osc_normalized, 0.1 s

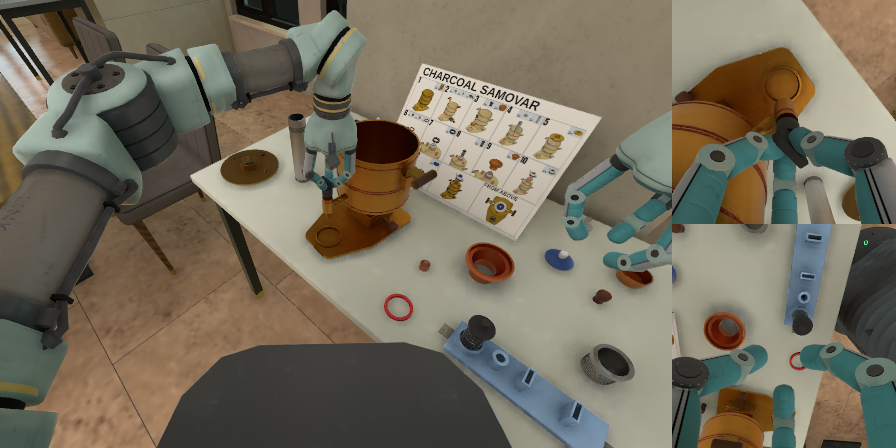R 312 -310 308, 0 0 -100, -38 92 0, 31, tips 0 -23 147, 20 11 147, -21 12 147. L 569 1 183, 2 4 -100, -52 86 3, 2, tips 0 13 146, 3 -5 144, -7 -3 146. Base. Camera 105 -4 568, 67 -1 -74, -2 -100 0

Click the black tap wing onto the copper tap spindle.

[0.000, 0.000, 0.000, 0.000, 0.000, 0.000, 0.56, 0.000, 0.000, 0.000, 0.000, 0.000, 0.000, 0.000, 0.000, 0.000, 0.000, 0.003, -0.010, 0.000, 0.000, 0.000, 0.54, 0.000, 0.000, 0.000, 0.000, 0.000, 0.000, 0.000, 0.000, 0.000, 0.000, 0.000, 0.000]
